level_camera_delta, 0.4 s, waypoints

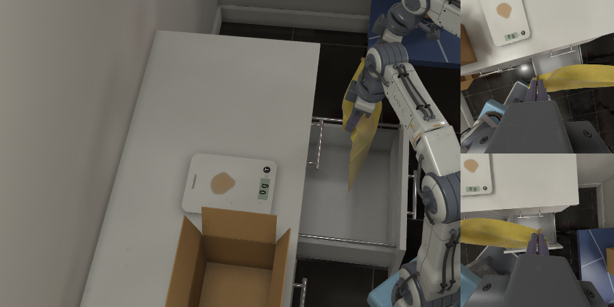R 260 1316 1079, -32 94 11, 32 0 95, 2. L 197 1316 890, -20 98 6, 32 1 95, 2. Camera 1990, -5 85 53, 100 6 0

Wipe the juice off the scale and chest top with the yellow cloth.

R427536449494514500498 L404535458494513502498
